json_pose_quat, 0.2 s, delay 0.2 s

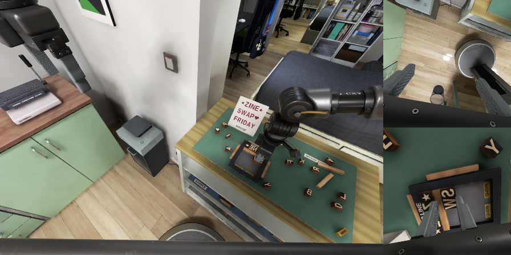R 449 -287 51, 0 0 -100, -82 58 0, 31. L 410 271 449, 0 0 -100, -52 -86 0, 110. Camera 127 1 626, 64 1 -77, 1 -100 0
{"right": {"position": [0.449, -0.287, 0.051], "rotation": [0.000, 0.459, -0.888, 0.001], "gripper": 0.031}, "left": {"position": [0.410, 0.271, 0.449], "rotation": [0.001, -0.964, 0.267, -0.001], "gripper": 0.110}}

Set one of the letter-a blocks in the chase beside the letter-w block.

{"right": {"position": [0.448, -0.375, 0.078], "rotation": [0.002, 0.618, -0.786, 0.000], "gripper": 0.040}, "left": {"position": [0.410, 0.270, 0.449]}}
